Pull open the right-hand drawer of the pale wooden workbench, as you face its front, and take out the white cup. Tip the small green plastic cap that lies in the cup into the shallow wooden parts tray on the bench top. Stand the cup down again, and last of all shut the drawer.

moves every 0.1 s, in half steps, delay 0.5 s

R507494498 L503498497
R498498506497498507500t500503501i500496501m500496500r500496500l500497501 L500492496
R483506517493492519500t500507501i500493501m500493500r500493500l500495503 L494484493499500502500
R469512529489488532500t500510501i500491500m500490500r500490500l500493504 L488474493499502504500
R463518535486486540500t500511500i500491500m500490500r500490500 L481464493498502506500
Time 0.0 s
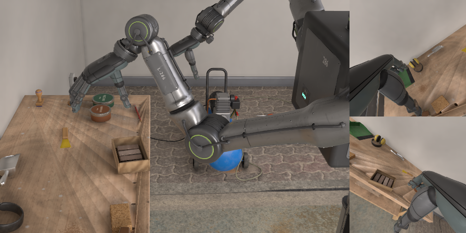C528 R506676661500600500400500495114t518487647i525624648m505625649r485625645l467623622e598577696 L452643537500600500600500505114t518513647i525376648m505376649r485375645l467377622e526652508

R464518537487486544500t500510500i500490500m500489500r500490500l501494503 L477456493498504506500
R467518534488488547500t500510500i500490500m500489500r500489500l500494502 L472448489499504508500
R472516532489490549500t500510500i500489500m500489500r500489500l500493503 L467440485499504508500
R476516527489490549500t500511500i500489500m500489500r500489500l500491502 L462436483499506508500
R482510523491494544500t500510500i500489500m500489500r500489500l500490501 L466440482499504508500
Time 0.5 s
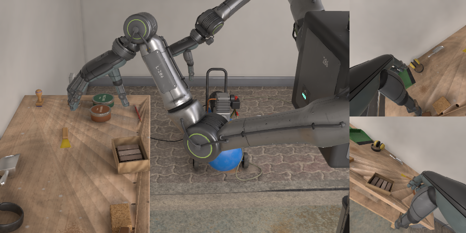C528 R501678664487599495401487490098t518498648i525613649m505614649r485614645l467615626e603587699 L450640536499600499600501504114t518513647i525376648m505376649r485375645l467377622e524650507

R489506517493496534500t500510500i500489500m500489500r500489500l500490500 L473452487500504506500
R497502512497498525500t500509500i500490500m500489500r500489500l500491500 L482466491500502506500
R502502505497498518500t500509500m500489500r500490500l500490500 L488472493499502504500
R506502502496498516500t500509500i500494500m500495500r500495500l500489500 L490476492499502504500
R504500501496498516500t500499500i500498500m500499500r500496500l500495500 L490476492499502504500
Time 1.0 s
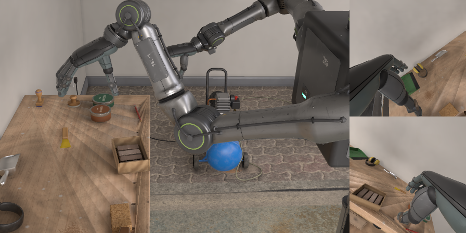C528 R492682671458589485412456485064t518514648i525596649m505596649r485597645l467602630e614613701 L442629534494600498600506501114t518513647i525376648m505376649r485375645l467377622e517641502

R503500503496498520500t501511498i500491499m500496499l500496500 L486470492499502504500
R501502509495498528500t500502500i500498500m500498500 L476458490500502506500
R500506511493498538500t500506499i500496499m500498500 L468446488499504508500
R499508514492498546500t499498500i500502500 L467440487498504510500
R499512513494500549500t500499500 L469442486497504507500
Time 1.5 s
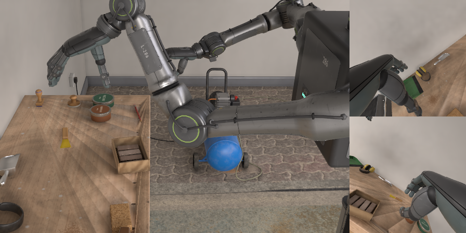C528 R490683673446582482419443485040t518526648i525584649m505584649r485584645l467587630e618624700 L439623533491600497600509499114t518513647i525376648m505376649r485375645l467377622e514636500

R501512509494500549500 L473448487497504507500
R502514507494502549500 L477456487500504506500
R503514503494502549500 L480464490500504506500
R504516501491504550500 L487472490
R503518497493504551500
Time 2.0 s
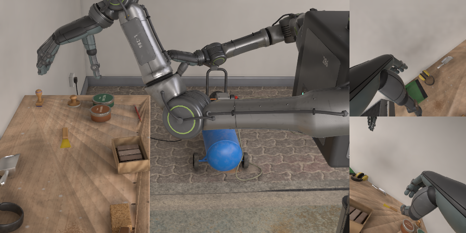C528 R488684676428565478436425486034t518530647i525581649m505582649r485583645l467585630e622641695 L432614531487599496599513497114t518513647i525376648m505376649r485375645l467377622e511627497

R504518495492506548500
R503518493494506549500
R504518491492506548500
R505518487494508549500
R506518485492508548500
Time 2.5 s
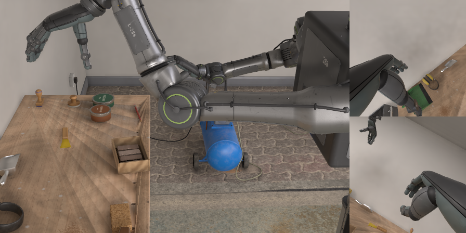C528 R487686677410536477465407491035t518529648i525582649m505582649r485583645l467585630e622664684 L428607530484599495599516495114t518513647i525376648m505376649r485375645l467377622e508620494

R505518481492508548500
R507518477492508548500
R508516475492508548500
R509514471492510548500
R508512469492510546500
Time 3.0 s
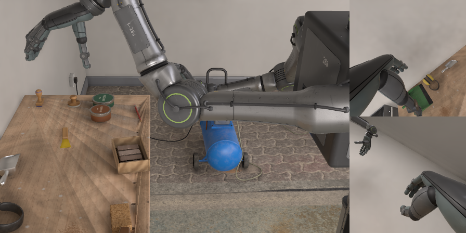C528 R487688676402503480498400497035t518529648i525582649m505582649r485583645l467585630e614682671 L428607530484599495599516495114t518513647i525376648m505376649r485375645l467377622e508620494

R509512467491510546500
R509510467491510544500
R510508470493510540500
R509504471495510535500
R509502478496508526500
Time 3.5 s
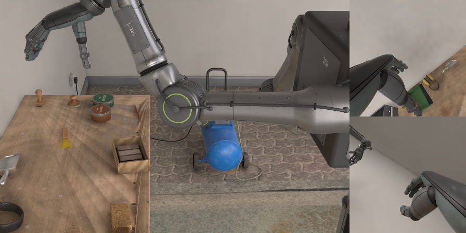C528 R489691672406470487530405501035t518529648i525582649m505582649r485583645l467585630e599694657 L428607530484599495599516495114t518513647i525376648m505376649r485375645l467377622e508620494

hold
R505496493
R503494497499500504500
hold
hold
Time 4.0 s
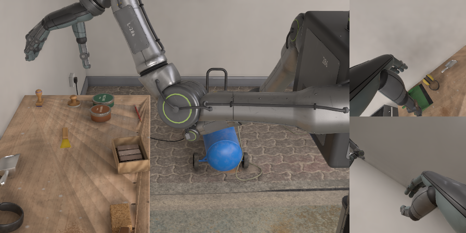C528 R491692666416446495554416502035t518529648i525582649m505582649r485583645l467585630e584698646 L428607530484599495599516495114t518513647i525376648m505376649r485375645l467377622e508620495

hold
hold
R503496497
R506494496 L506496496
L507496494
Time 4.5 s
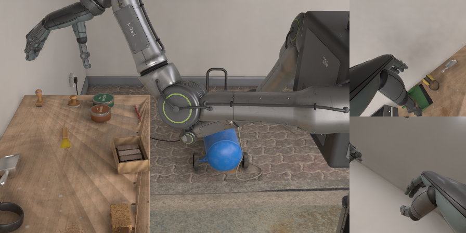C528 R491692666418442496558418503035t518529648i525582649m505582649r485583645l467585630e581698645 L428607530484599495599516495114t518513647i525376648m505376649r485375645l467377622e508620495

hold
R503494497
hold
hold
hold
R503498497 L503498497
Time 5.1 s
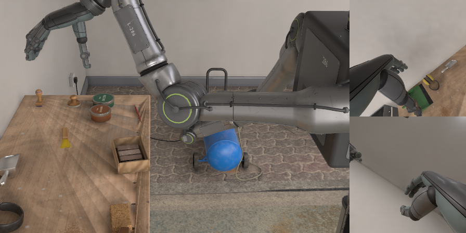C528 R491692665418442496558418503035t518529648i525582649m505582649r485583645l467585630e582698645 L428607529484599495599516495114t518513647i525376648m505376649r485375645l467377622e508620494

R503502497e490504498 L503504497
R503510497e490512498 L503510497e499510502
R501518496e492520499 L503520497e499520502
R501528498e492530499 L503528499e499528502
R501536498e492538499 L503536499e499536502
R503544499e492546499 L503546497e499544502
R503552497e490552498 L503554497e501554503
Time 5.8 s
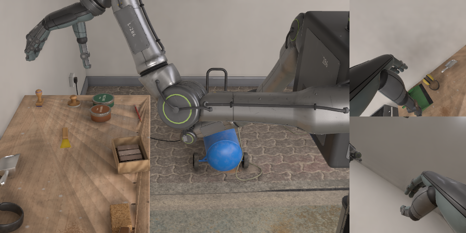C528 R491692665418442496558418503035t518529648i525582649m505582649r485583645l467585630e582699645 L428608529484599495599516495114t518513647i525376648m505376649r485375645l467377622e508621494

R503558497e484554496 L503562497e501560503
R503566497e477554493 L503568497e503566503
R503562497e481554495 L503564497e501562503
R503560497e483554495 L503562497e501560503
R503556497e488554497 L503556497e501556503
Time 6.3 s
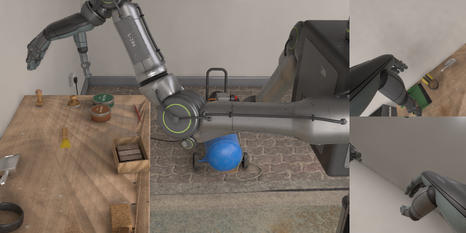C528 R491700665418442496557418503035t518529648i525582649m505582649r485583645l467585630e582707645 L428616529484599495599516495114t518513647i525376648m505376649r485375645l467377622e508629494

R503554497e490554498 L505554498e499554502
R503554499e490554498 L503554497e499554502
R503550499e494556500 L503552497e499552502
R501552498e492556499 L503554497e499552502
R503554497e492556499 L503554497e499554502
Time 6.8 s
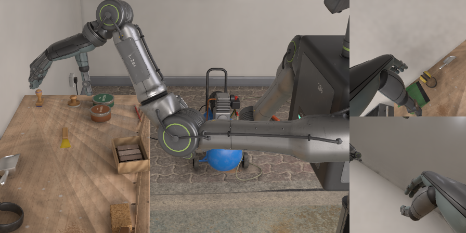C528 R491713665418442496558418503035t518529648i525582649m505582649r485583645l467585630e580718644 L428629529484599495599516495114t518513647i525376648m505376649r485375645l467377622e509642495

R503554497e492556499 L503554497e499554502
R503556497e490556498 L503556497e499556502
R503554499e492556499 L503554497e499556502
R503556499e490556498 L503558497e499558502
R501554498e492556499 L503556497e499556502
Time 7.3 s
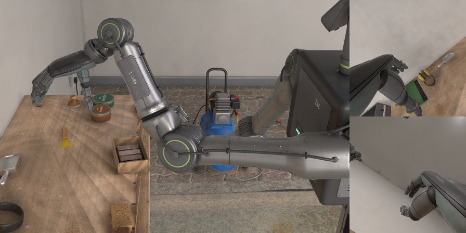C528 R491724665418442496558418503035t518529648i525582649m505582649r485583645l467585630e580729644 L428640529484599495599516495114t518513647i525376648m505376649r485375645l467377622e509653495

R501554496e494556500 L503554497e499556502
R501556496e492556499 L503556497e499556502
R503554497e494556500 L503556497e499556502
R503554499e494556500 L503556497e499556502
R503554499e492556499 L503556497e499556502
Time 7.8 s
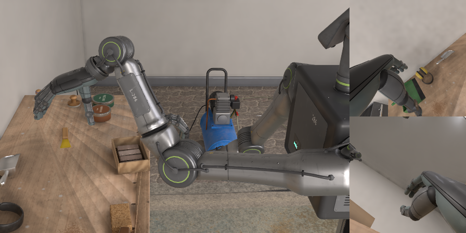C528 R491736665418442496558418503035t518529648i525582649m505582649r485583645l467585630e580741644 L428652529484599495599516495114t518513647i525376648m505376649r485375645l467377622e509665495

R503554499e494556500 L503554499e499554502
R503556499e492556499 L503556497e499556502
R503556497e490556498 L503558497e501558503
R503554497e492556499 L503556497e501556503
R501554496e490554498 L503556497e501556503
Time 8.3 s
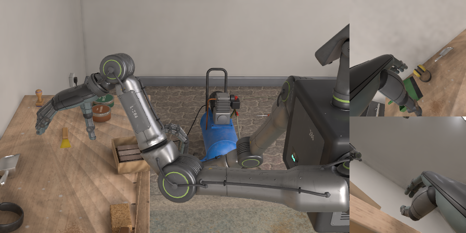C528 R491747665418442496558418503035t518529648i525582649m505582649r485583645l467585630e580753644 L428663529484599495599516495114t518513647i525376648m505376649r485375645l467377622e509676495

R501552498e494554500 L503552499e499552502
R501556498e490556498 L503556499e499556502
R503554499e494558500 L503556499e499556502
R503556499e492558499 L503558497e499560502
R503556499e492558499 L503558497e500560500
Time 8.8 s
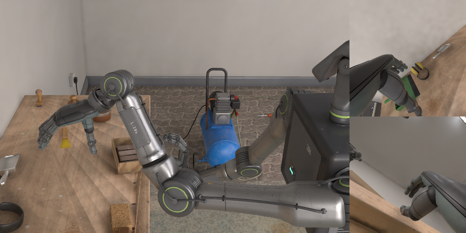C528 R491759665418442496558418503035t518529648i525582649m505582649r485583645l467585630e580764644 L428675529484599495599516495114t518513647i525376648m505376649r485375645l467377622e509688495

R503556499e492558499 L503558497e500558500
R503556499e492558499 L503558497e499558502
R503556497e494558500 L503556499e499556502
R501554496e494558500 L503556497e499556502
R501554496e494558500 L503556499e499556502
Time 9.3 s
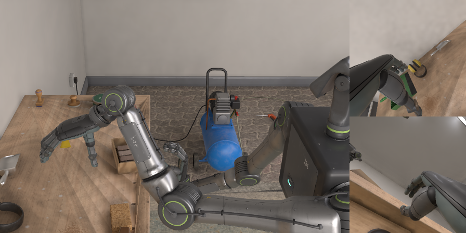C528 R491771665418442496558418503035t518529648i525582649m505582649r485583645l467585630e580776644 L428686529484599495599516495114t518513647i525376648m505376649r485375645l467377622e509699495

R501552498e497558501 L503552497e500554500
R503546499e505558504 L501548496e498548499
R503538499e507552505 L501538496e498540499
R503528499e503540503 L503530499e497532501
R503520499e497526501 L503520499
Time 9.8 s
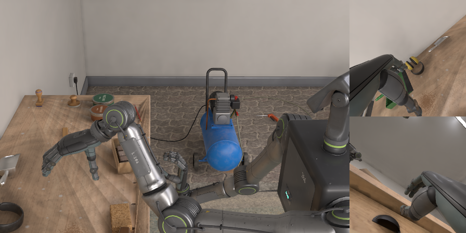C528 R491782665418442496558418503035t518529648i525582649m505582649r485583645l467585630e580787644 L428698529484599495599516495114t518513647i525376648m505376649r485375645l467377622e509711495

L503512499
hold
R501500498 L503502497
hold
hold
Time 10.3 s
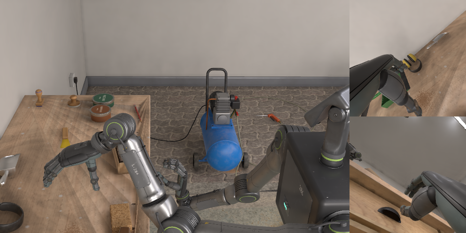C528 R491790665418442496558418503035t518529648i525582649m505582649r485583645l467585630e582797645 L428706529484599495599516495114t518513647i525376648m505376649r485375645l467377622e508719494

hold
R501498498
R486494497
R470490495
R450480491
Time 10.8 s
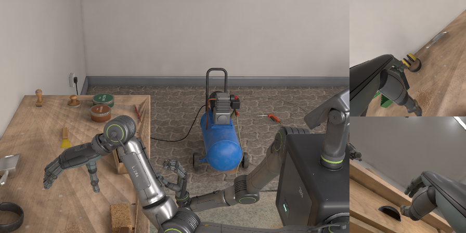C528 R491791665418442496557418503035t518529648i525582649m505582649r485583645l467585630e582798645 L428707529484599495599516495114t518513647i525376648m505376649r485375645l467377622e508720494

R439472491503500499500
R431464490
R431462490
R436462492
R446464494t500501500i500499500m500498500r500498500l500498500
R461464495t500504500i500496500m500495500r500495500l500495500
